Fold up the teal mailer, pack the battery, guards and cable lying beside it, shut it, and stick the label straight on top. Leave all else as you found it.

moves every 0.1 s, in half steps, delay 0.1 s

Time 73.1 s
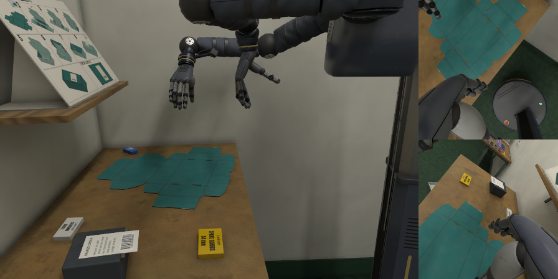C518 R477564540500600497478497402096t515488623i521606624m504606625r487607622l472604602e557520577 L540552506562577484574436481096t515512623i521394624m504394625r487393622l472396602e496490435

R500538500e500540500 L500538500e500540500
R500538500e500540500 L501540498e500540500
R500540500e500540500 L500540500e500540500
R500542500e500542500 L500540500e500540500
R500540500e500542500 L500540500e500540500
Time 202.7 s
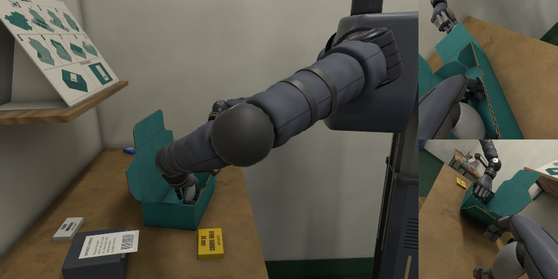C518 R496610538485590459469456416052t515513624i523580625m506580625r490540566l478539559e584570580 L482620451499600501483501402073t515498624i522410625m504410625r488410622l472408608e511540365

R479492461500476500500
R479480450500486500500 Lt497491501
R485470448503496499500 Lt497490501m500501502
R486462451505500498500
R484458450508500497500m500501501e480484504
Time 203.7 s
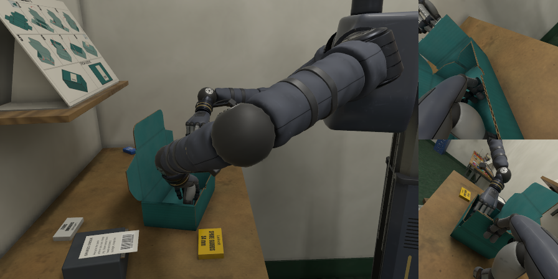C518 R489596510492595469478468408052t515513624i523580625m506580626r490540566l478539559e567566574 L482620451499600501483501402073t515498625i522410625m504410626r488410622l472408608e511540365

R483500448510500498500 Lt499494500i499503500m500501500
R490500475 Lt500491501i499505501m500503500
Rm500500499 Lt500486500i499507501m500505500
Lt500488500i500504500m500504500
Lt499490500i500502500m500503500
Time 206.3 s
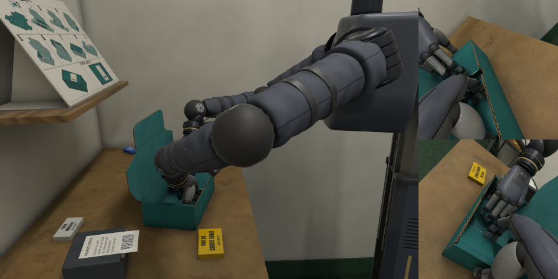C518 R483612486499600500477500403054t515513624i524581625m506582625r490540566l478539559e549564556 L482620451499600501483501402071t516497624i521413625m504411625r488410622l472408608e511540365

R496512500505500518500t500508500i500496500m500497500r500500499l501500499
R497514501507500523500r500500498
R498512504506500525500m500497500l500500498
R500510504506500525500t500509499i499496500m500497500r500501498
R500510504509500522500t500509499i499494500m500496500r500501498l500500498
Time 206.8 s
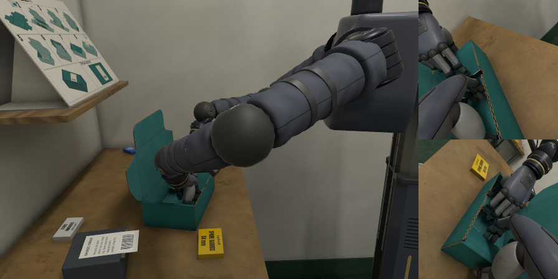C518 R483613486479598505477500403047t515517624i524579625m506578625r490540564l479539558e554567560 L482620451499600501483501402071t516498624i521413625m504411625r488410622l472408608e511540365

R498506504511500519500t501509498i499493499m500496499r500501498
R497504505508500515500t501510499i499492499m500496499
R497504505505500509500t501511499i499491499m500496499r500500499l500501499
R497504507t501510499i499491499m500496500r500500499
R497504507t501511498i499490499m500495500r500500498l500501499
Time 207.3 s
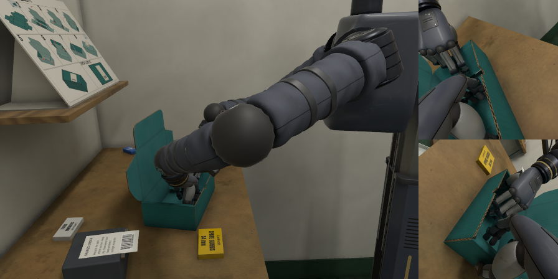C518 R484614488468594511477503403032t516525624i523573625m506571624r490541561l478540556e557568563 L482620451499600501483501402071t516498624i521413625m504411625r488410622l472408608e511540365

R497504505500500500500t501512497i499490498m500495499
R497504505497500501500t500512497i499490498m500494499l501500499
R496502505493500501500t501513497i500490498m500495499
R496504503488500501500t501513497i500490498m500495499r499501499l500500499
R496504503488500503500t501514496i499491498m500495498
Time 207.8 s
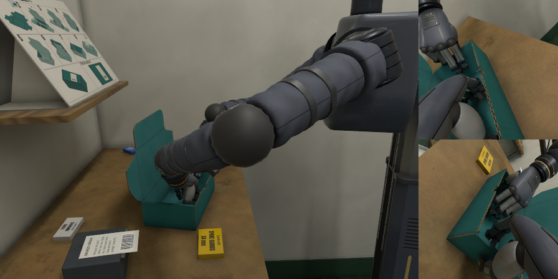C518 R484614490466594506477498403020t515531623i523566624m506565623r490541560l479540554e560568565 L482620451499600501483501402071t516498624i521413625m504411625r488410622l472408608e511540365

R498504504488500503500t501516496i499491498m500495499l500500499
R498506504486500502500t502516496i499490498m500494499r500500499
R497506505483500503500t502517495i499489497m499493498
R497508505483500503500t503518494i498487497m499491497l500501499
R497508505485500504500t503519494i498486496m499489496r500501499
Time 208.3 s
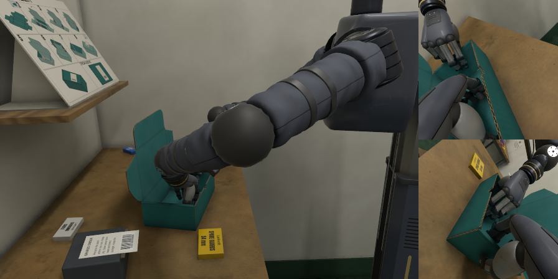C518 R484614491463592492477482404015t514534623i523564625m506564624r490542559l478541553e565570568 L482620451499600501483501402071t516498624i521413625m504411625r488410622l472408608e511540365

R496508505486500502500t504520493i498486496
R496508505486500502500t504521493i498485495m500487495r500501499l501500499
R496508505486500502500t504521492i498484494m500487494r500500499
R496510505488500503500t505522491m499486493
R495510502488500503500
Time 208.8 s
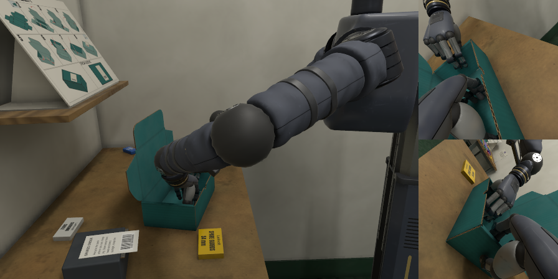C518 R484614491459589481478470407014t513536622i523564625m506565625r490542557l479541552e570572569 L482620451499600501483501402071t516497624i521413625m504411625r488410622l472408608e511540365

R496510503486500502500t505523491i498482494m499484492r500501499l500500499
R494510504487500500500
hold
R495510502497500501500
hold
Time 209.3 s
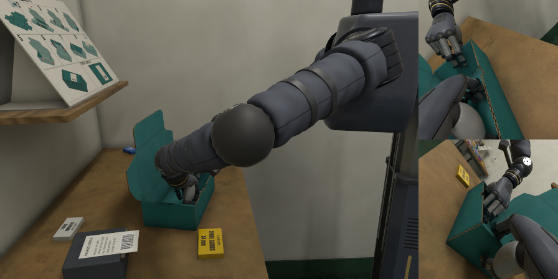C518 R484614491458587474478463410012t513537622i524563626m506564625r490543557l478541551e572574569 L482620451499600501483501402071t516498624i521413625m504411625r488410622l472408608e511540365

R494508499t506521492i497483493m499483491r500500499l500501500
hold
hold
Ri499487495m500485493
R495508497
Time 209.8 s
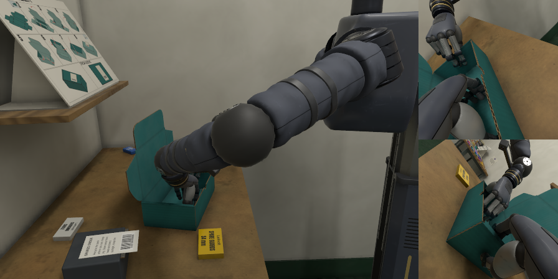C518 R484614492458587474478463410005t514539622i522557623m506560623r490543556l478542551e573574569 L482620451499600501483501402071t516498624i521413625m504411625r488410622l472408608e511540365

hold
R495508496
R495508496500498496500t505516494i498493497m498490495
R494506495503494484500t504511496i498495498m498492496
R491506496507492472500t504507498i499497499m499494497e459476494
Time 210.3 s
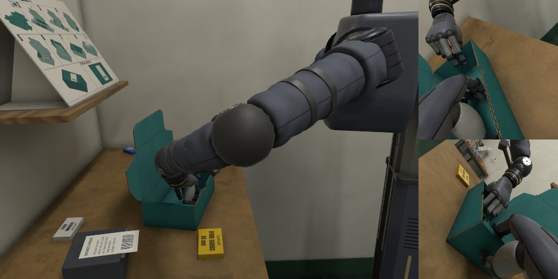C518 R484614492462589475478465409005t514539622i523557624m506560623r490543556l478542551e571573569 L482620451499600501483501402071t516498624i521413625m504411625r488410622l472408608e511540365

R491504496507492468500t504505499i500498499e450472489
R490504498507492466500t504503499i500498499m500495497
R490504498507490466500t504503499i500499499m500496498
R490504498508490469500t503505499i500497499m500495498
R494510499506494478500i500498500m500496499
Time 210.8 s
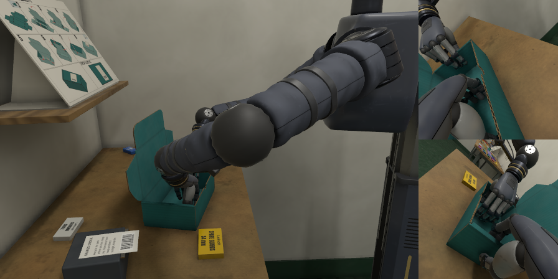C518 R484614491491597479478477405007t516536623i523558623m506558622r490543555l478542551e558566565 L482620451499600501483501402071t516498624i521413625m504411625r488410622l472408608e511540365

R496518500
R497526501
R497532501
R497538501t501507499m499498500
R496542503t500509498m500501501
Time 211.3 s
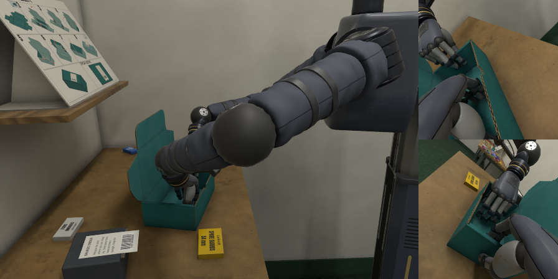C518 R484614491492597479478478405007t516535623i523557624m506557622r490543555l478542551e557566563 L482620451499600501483501402071t516497624i521413625m504410625r488410622l472408608e511540365

R498546504
R498552504
hold
R497552501t500508497
hold
hold
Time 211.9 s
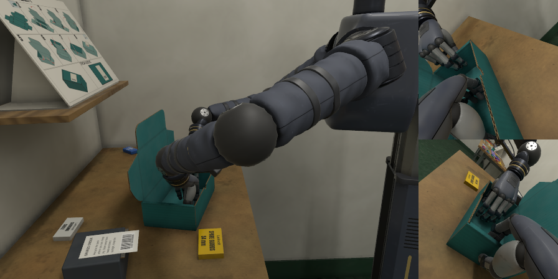C518 R484614491490597479479477405008t516535623i523557624m506558623r490544555l478542551e557567563 L483620451498600501483501402071t515498624i520413625m504411625r488410622l472408608e511540365

hold
R498538504
R498526504t500504499i500503501m500503501r500498502l500499501
R497514501t499495501i500508502m500508502r500499503l501498505
R497502501t499489501i501512501m500511502r500498509
R497498501t499488501r500498507
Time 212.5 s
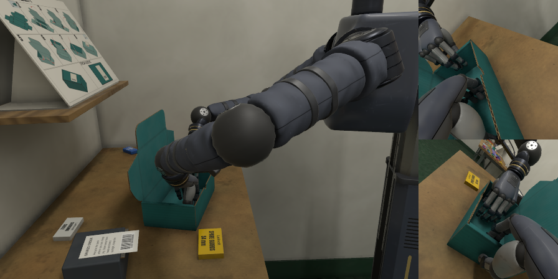C518 R484614492494598480478479405023t515529624i524566625m506567625r490541561l478540555e557566564 L482620451499600501482501402071t516498624i521413625m504411625r488410622l472408608e511540365

R496496500t500492501r500499505l500500502
R496492500i500502500r500500503l500500502
R496488500
R496476500r500500502l500500502
R494462499
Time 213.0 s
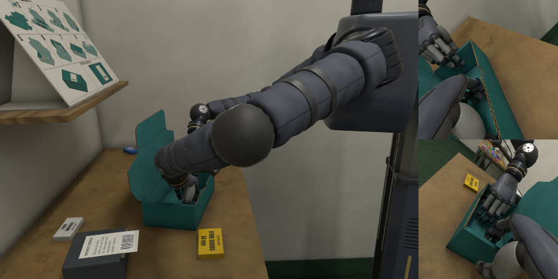C518 R484610492495598480477479405032t515523625i524570625m506570625r490541565l478540558e556565565 L482620451499600501482501402071t516498624i521412625m504410625r488410622l472408608e511540365

R494450499e490474515
R496448500l501499501
R496468500
R496492500
hold
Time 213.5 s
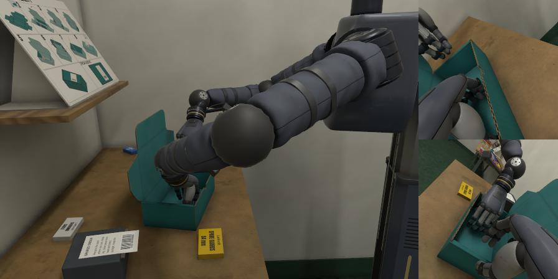C518 R484599492495598480478479405032t515523625i524570625m506570625r490541566l479539559e554560567 L482620451499600501482501402071t516498624i521412625m504410625r488410622l472408608e511540365

hold
R486496544496514500500 L502532496
R478486589492528503500 L502534496
R475482608492534503500 L502536496
R471484603492532503500 L503538495
R455490585493526501500 L503538495
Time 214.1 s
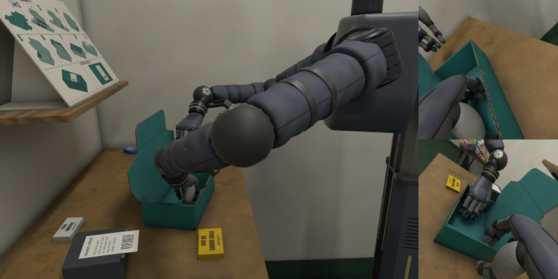C518 R480595510488596476460474412032t515523625i524570625m506570625r490541566l479539559e564559577 L482620451499600501482501402071t516498624i521413625m504411625r488410622l472408608e511540365

R439494564496518500500e492486503
R426498540
R420502519500502500500
R434506491
R454504467
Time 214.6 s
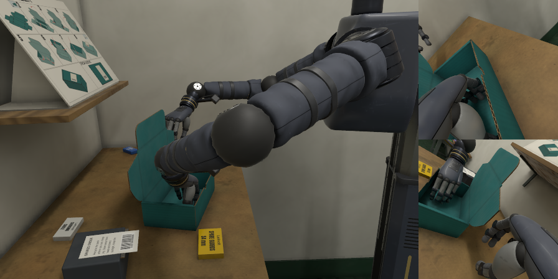C518 R463593521485595474451470418032t515523625i524570625m506570625r490541566l479539559e555556571 L482620451499600501482501402071t516498624i521413625m504411625r488410622l472408608e510540365

R471504453
R485504448
R499504460
R512504475
R532504489497502501500
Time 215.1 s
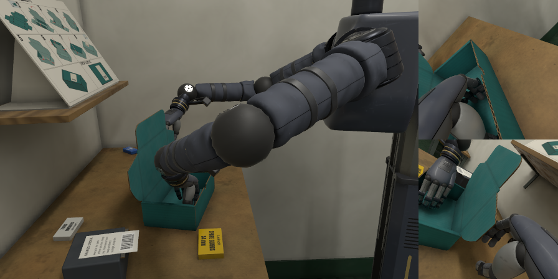C518 R461593511485596475451471418032t515523625i524570625m506570625r490541566l479539559e552557568 L482620451499600501482501402071t516498624i521413625m504411625r488410622l472408608e510540366

R548502496495504502500e549510541
R552502494494510504500e555508546
R548502483494518504500e554510539
R539504470495526502500
R530504461494532504500
